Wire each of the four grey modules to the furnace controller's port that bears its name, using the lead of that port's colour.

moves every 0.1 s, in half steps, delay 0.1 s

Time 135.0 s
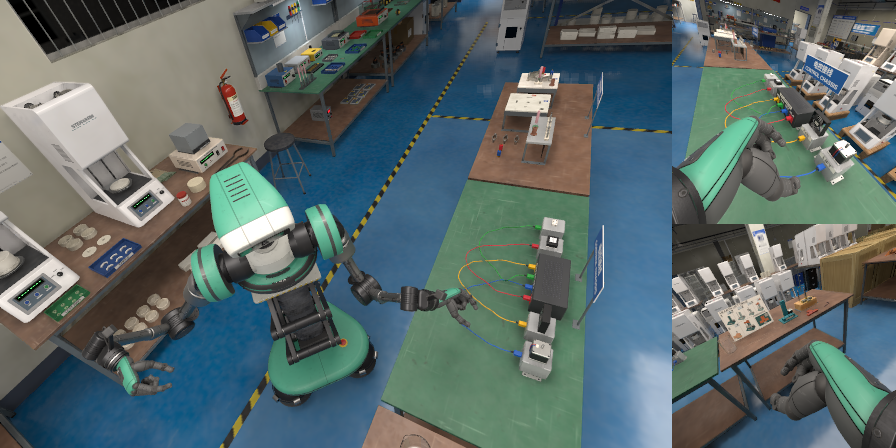C543 R342722348576561520526500403018t515524624i515570625m506543574r490540566l479539560e305758415 L567747393561567459444500417033t515486624i515420626m507456574r490459566l479461559e484772443

done
